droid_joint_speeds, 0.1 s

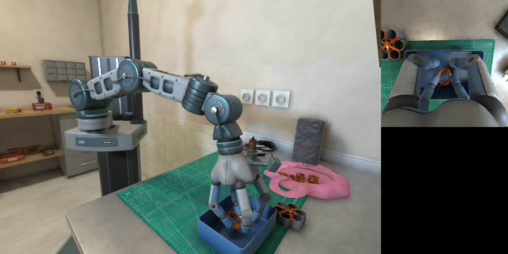R joints -24 -36 68 44 7 52 144, 544 572 47, 20 19 -96, 2 -98 -19, 41, tips 0 -29 157, 28 0 158, 0 31 158, -31 0 158. Torso joints 537. Camera 920 447 356, -97 0 -23, -1 100 2

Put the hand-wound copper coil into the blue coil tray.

[-0.02, 0.03, 0.08, -0.01, -0.02, -0.07, 0.01, 0.84, 0.000, 0.000, 0.000, 0.000, 0.000, 0.000, 0.000, 0.000, 0.000, 0.000, 0.000, 0.000, 0.000]
